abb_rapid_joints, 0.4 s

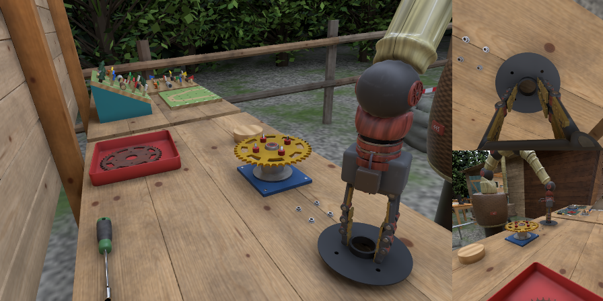R joints -41 42 37 65 0 35 -15, 536 434 41, 1 1 -100, -83 56 -1, 47. Torso joints 391. Base. Camera 715 882 435, 12 -90 -41, -99 -10 -8
MoveAbsJ [-40.7,41.9,36.6,65.2,-0.2,35.3,-15.4], vmax, fine, tool0;
g_MoveTo 47.1;
Set_torso [390.9];
Set_base [0.0,0.0,0.0];

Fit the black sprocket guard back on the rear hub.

MoveAbsJ [-40.5,34.0,34.9,69.3,-0.2,40.9,-15.6], vmax, fine, tool0;
g_MoveTo 37.7;
Set_base [-0.1,0.0,0.0];
